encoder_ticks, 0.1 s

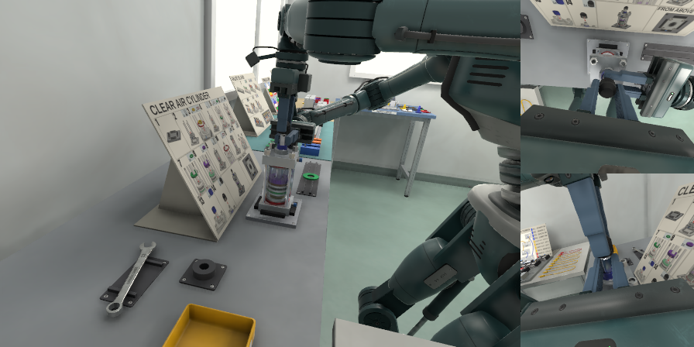R joints 45 52 -70 96 -13 42 -111, 447 -68 966, 12 99 0, 99 -12 0, 15. L joints 89 3 -85 80 -92 94 67, 448 -64 1001, 1 0 -100, -18 -98 0, 27. Torso joints 414. Base. Camera 376 608 1143, 16 -92 -37, -98 -20 7
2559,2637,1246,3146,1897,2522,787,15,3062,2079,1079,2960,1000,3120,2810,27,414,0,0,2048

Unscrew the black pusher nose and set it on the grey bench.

2560,2638,1246,3147,1898,2520,790,0,3060,2078,1080,2962,997,3125,3142,0,414,0,0,2048
